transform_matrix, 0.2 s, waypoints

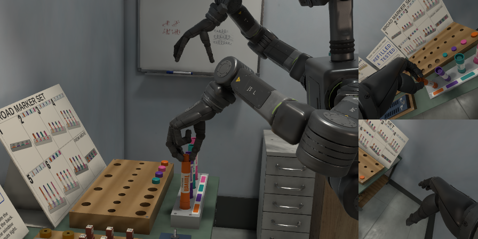R 459 -269 292, 0 0 -100, 100 0 0, 96, tips 15 -12 123, 21 106 124, 4 106 125, -13 107 122, -28 104 102. L 448 257 126, 0 2 -100, -100 6 1, 10, tips 15 -33 125, 24 -58 125, 6 -59 126, -10 -42 58, -21 -41 53. Base. Camera 393 1323 481, 7 -97 -24, -100 -8 3
right matrix: 0.000 1.000 -0.003 0.459 1.000 0.000 0.000 -0.269 0.000 -0.003 -1.000 0.292; gripper: 0.096; thumb: 0.015 -0.012 0.123; index: 0.021 0.106 0.124; middle: 0.004 0.106 0.125; ring: -0.013 0.107 0.122; little: -0.028 0.104 0.102
left matrix: -0.063 -0.998 -0.005 0.448 -0.998 0.063 0.020 0.257 -0.020 0.006 -1.000 0.126; gripper: 0.010; thumb: 0.015 -0.033 0.125; index: 0.024 -0.058 0.125; middle: 0.006 -0.059 0.126; ring: -0.010 -0.042 0.058; little: -0.021 -0.041 0.053
base: 0.000 0.000 0.000

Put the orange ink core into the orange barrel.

right matrix: 0.000 1.000 -0.002 0.459 1.000 0.000 0.000 -0.269 0.000 -0.002 -1.000 0.292
left matrix: -0.063 -0.998 -0.005 0.466 -0.998 0.063 0.020 0.213 -0.020 0.006 -1.000 0.138; gripper: 0.031; thumb: 0.015 -0.022 0.124; index: 0.024 -0.069 0.126; middle: 0.006 -0.071 0.125; ring: -0.010 -0.041 0.062; little: -0.021 -0.039 0.056
base: 0.001 0.000 -0.001
